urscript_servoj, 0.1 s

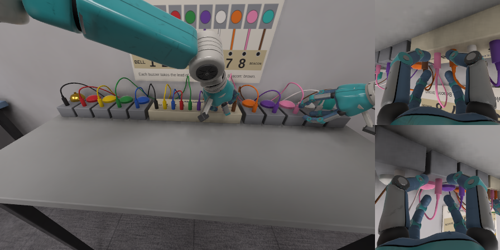R joints 73 78 -109 95 107 3 -61, 551 -392 71, 66 36 -66, 3 87 50, 39, tips 0 -28 124, 28 0 124, 0 24 123, -24 0 124. L joints 84 8 -93 64 50 -40 17, 571 -118 76, 54 -39 -75, -3 88 -48, 37, tips 0 26 124, 24 0 123, 0 -24 123, -27 0 124. Torso joints 429. Base. Head 0 35. Camera 166 0 278, 82 0 -57, 0 -100 0
servoj([1.2667, 1.3573, -1.8996, 1.6514, 1.8590, 0.0438, -1.0602]) # right
rq_move(176) # right
set_thumb([0.000, -0.028, 0.124]) # right
set_index([0.028, 0.000, 0.124]) # right
set_middle([0.000, 0.024, 0.123]) # right
set_ring([-0.024, 0.000, 0.124]) # right
servoj([1.4682, 0.1425, -1.6202, 1.1191, 0.8730, -0.7049, 0.2996]) # left
rq_move(180) # left
set_thumb([0.000, 0.026, 0.124]) # left
set_index([0.024, 0.000, 0.123]) # left
set_middle([0.000, -0.024, 0.123]) # left
set_ring([-0.027, 0.000, 0.124]) # left
set_torso([0.429])
set_base([0.000, 0.000, 0.0000])
set_head([0.0009, 0.6098])

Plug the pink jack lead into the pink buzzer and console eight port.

servoj([1.3507, 1.4473, -1.9776, 1.7521, 1.8822, 0.0481, -1.0807]) # right
rq_move(179) # right
set_thumb([0.000, -0.025, 0.124]) # right
set_index([0.024, 0.000, 0.124]) # right
set_middle([0.000, 0.025, 0.124]) # right
set_ring([-0.025, 0.000, 0.124]) # right
servoj([1.5138, 0.2460, -1.6249, 1.3180, 0.8389, -0.7682, 0.4006]) # left
rq_move(184) # left
set_thumb([0.000, 0.024, 0.123]) # left
set_middle([0.000, -0.025, 0.123]) # left
set_ring([-0.026, 0.000, 0.124]) # left
